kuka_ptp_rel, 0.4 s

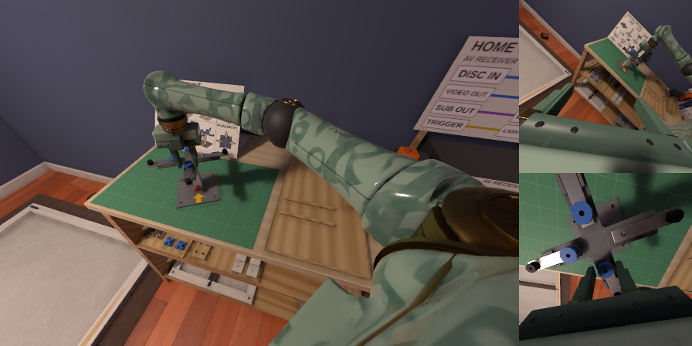R joints 92 19 -77 55 119 -118 -73, 624 -171 162, 0 0 -100, -53 -85 0, 37. L joints -31 45 82 140 -91 96 -30, 292 367 317, 67 -56 -49, -47 -83 32, 110. Torso joints 313. Base. Head -40 43. Camera 140 -53 533, 57 -47 -68, -64 -77 0

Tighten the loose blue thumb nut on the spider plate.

R: PTP_REL {A1 -2.40, A2 -0.81, A3 5.49, A4 -0.22, A5 -2.74, A6 -3.75, A7 -40.15}
L: PTP_REL {A1 -0.04, A2 -0.08, A3 -0.08, A4 0.04, A5 -0.04, A6 -0.04, A7 -0.05}
